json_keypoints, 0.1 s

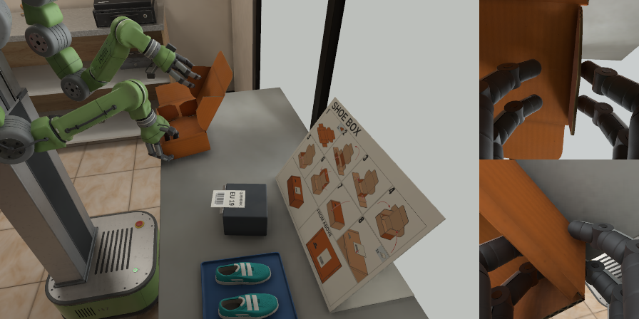R 383 -83 26, 27 16 -95, -56 -77 -29, 16, tips 18 -17 143, 18 15 143, -18 13 144, -18 -8 142. L 496 102 198, 74 0 -67, -1 100 -2, 32, tips 18 24 147, 18 -24 147, -18 -24 146, -18 24 147. Base. Camera 483 -938 658, 12 77 -63, 98 -18 -2
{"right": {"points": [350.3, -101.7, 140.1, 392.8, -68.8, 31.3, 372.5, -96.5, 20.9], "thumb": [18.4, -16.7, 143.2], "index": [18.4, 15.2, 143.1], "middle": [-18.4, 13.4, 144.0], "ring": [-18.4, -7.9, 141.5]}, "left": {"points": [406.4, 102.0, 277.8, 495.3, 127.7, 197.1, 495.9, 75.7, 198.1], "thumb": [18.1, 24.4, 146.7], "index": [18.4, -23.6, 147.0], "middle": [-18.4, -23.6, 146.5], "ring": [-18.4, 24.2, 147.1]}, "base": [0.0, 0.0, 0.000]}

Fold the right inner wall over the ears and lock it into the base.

{"right": {"points": [351.0, -102.2, 139.8, 389.5, -74.5, 29.1, 377.5, -90.9, 22.8], "thumb": [18.1, -1.7, 136.1], "index": [18.4, -11.5, 128.4], "middle": [-18.4, -8.6, 134.0], "ring": [-18.4, 15.9, 127.6]}, "left": {"points": [416.0, 96.7, 287.1, 491.3, 116.1, 192.2, 491.0, 64.8, 195.3], "thumb": [18.1, 23.9, 146.7], "index": [18.4, -22.7, 146.4], "middle": [-18.4, -23.1, 146.3], "ring": [-18.4, 22.9, 146.4]}, "base": [-0.1, 0.0, 0.000]}
